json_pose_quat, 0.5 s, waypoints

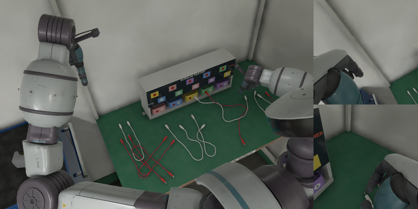R 699 -460 81, 27 22 -94, 22 -96 -16, 7, tips 24 39 133, 26 78 135, 9 55 93. L 687 376 605, 0 0 -100, -100 0 0, 84, tips 22 14 152, 22 -126 154, 8 -55 93. Base. Camera -124 405 1190, 64 -25 -73, -43 -90 -8
{"right": {"position": [0.699, -0.460, 0.081], "rotation": [0.097, -0.979, -0.099, -0.147], "gripper": 0.007, "thumb": [0.024, 0.039, 0.133], "index": [0.026, 0.078, 0.135], "middle": [0.009, 0.055, 0.093]}, "left": {"position": [0.687, 0.376, 0.605], "rotation": [0.002, 0.706, -0.708, 0.000], "gripper": 0.084, "thumb": [0.022, 0.014, 0.152], "index": [0.022, -0.126, 0.154], "middle": [0.008, -0.055, 0.093]}, "base": [0.000, 0.000, 0.000]}

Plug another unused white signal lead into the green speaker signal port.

{"right": {"position": [0.649, -0.567, 0.053], "rotation": [0.031, -0.966, -0.212, -0.146], "thumb": [0.024, 0.038, 0.133]}, "left": {"rotation": [0.002, 0.706, -0.708, -0.001], "index": [0.022, -0.130, 0.153], "middle": [0.008, -0.054, 0.093]}}
